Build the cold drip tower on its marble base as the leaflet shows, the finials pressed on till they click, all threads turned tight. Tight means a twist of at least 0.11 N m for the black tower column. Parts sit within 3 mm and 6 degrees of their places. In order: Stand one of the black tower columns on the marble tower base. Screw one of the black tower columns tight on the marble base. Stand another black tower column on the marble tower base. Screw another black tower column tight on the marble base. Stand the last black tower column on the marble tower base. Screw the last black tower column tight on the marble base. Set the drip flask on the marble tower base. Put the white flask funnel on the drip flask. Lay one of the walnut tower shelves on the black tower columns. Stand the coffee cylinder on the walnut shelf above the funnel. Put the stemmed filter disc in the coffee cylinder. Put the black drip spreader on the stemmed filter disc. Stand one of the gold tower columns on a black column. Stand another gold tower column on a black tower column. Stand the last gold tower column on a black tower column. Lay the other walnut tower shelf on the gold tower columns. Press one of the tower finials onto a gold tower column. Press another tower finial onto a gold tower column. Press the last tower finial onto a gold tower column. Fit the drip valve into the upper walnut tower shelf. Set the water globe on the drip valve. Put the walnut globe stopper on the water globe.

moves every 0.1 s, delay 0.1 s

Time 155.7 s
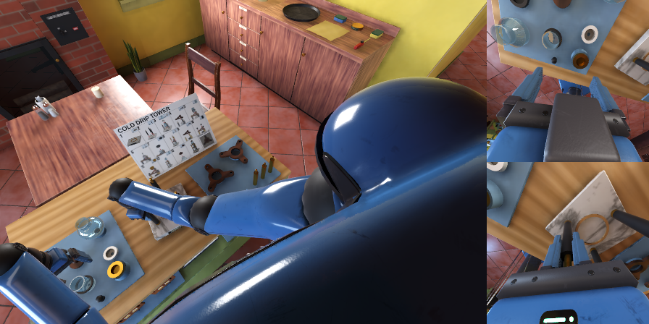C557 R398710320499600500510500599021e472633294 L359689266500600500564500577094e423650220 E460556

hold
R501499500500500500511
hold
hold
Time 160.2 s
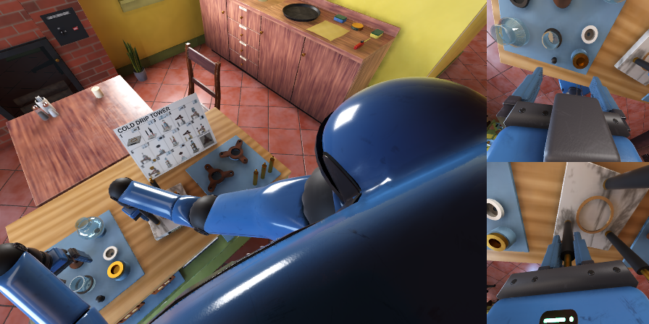C557 R398710320500600500554500584022e472633294 L359689266500600500564500577094e422650220 E460556

hold
R501500500500501500500
R501500500500519500500
R501500500500541500500
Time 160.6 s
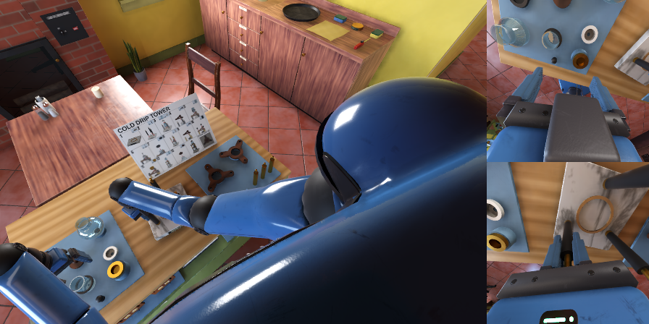C557 R398710320500600500558500582022e472633294 L359689266500600500564500577094e423650220 E460556

R500500500500551500500
R500500499499553500500
R500500499499554500500
R500499499499554500500
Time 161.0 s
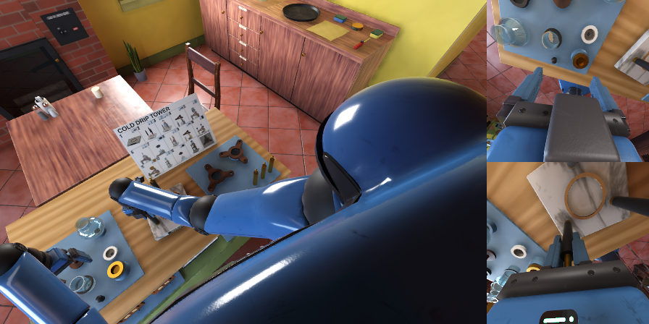C557 R398710320500600500598500517022e472633294 L359689266500600500564500577094e422650220 E460556

R500499499499554500500
R500499499499554500500
R500499499499554500500
R499499500499554500500
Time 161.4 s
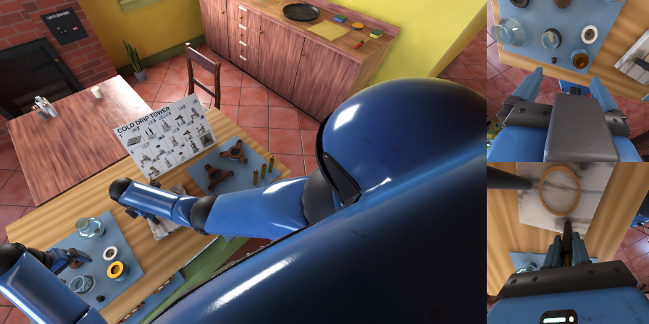C557 R399710320500600500572500431022e472633294 L359689266500600500564500577094e422650220 E460556

R499499500500554501500
R499499500500554501500
R499499500499554500500
R499499500500554501500
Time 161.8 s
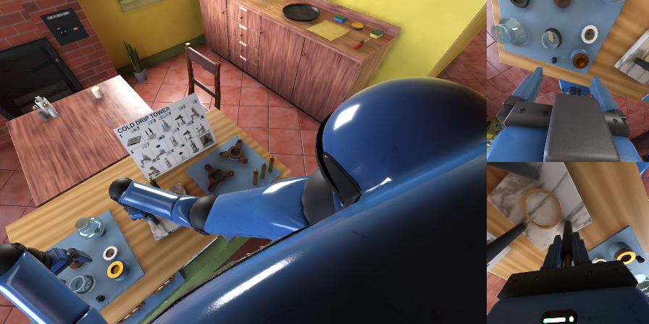C557 R399710320500600500507500400022e472633294 L359689266500600500564500577094e422650220 E460556

R499499500500554501500
R499499501500553500500
R499499501500554500500
R499499501500554501500
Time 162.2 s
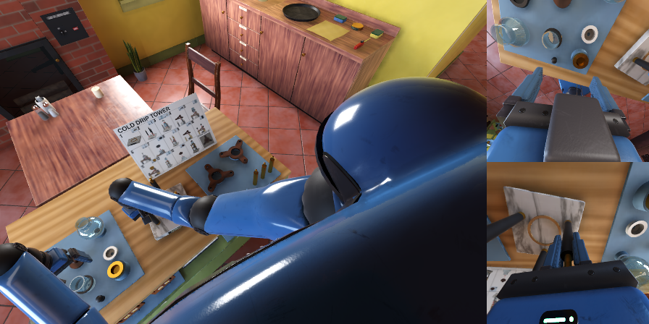C557 R399710320500600500424500435021e471633294 L359689266500600500564500577094e422650221 E460556

R499499501500554500500
R499499501500554500500
R499499501500554501500
R500499501500554500500
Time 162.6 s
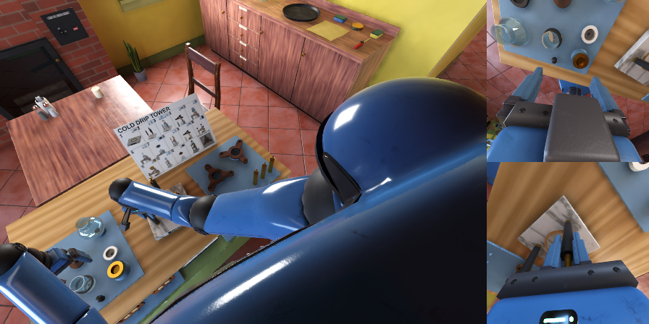C557 R398710320500600500400500502021e472633294 L359689266500600500564500577094e422650221 E460556

R500499501500554500500
R500499501500554500500
R500499501500554500500
R500499501500554500500
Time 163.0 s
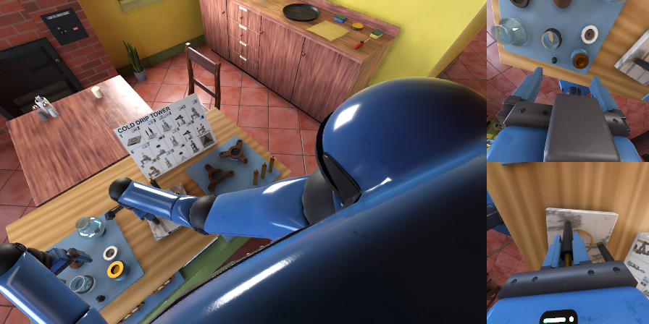C557 R398710320500600500443500582021e472632294 L359689266500600500564500577094e423650221 E460556

R501499501500554500500
R501499501500552500500
R501499500500535500500
R501498500500513500500
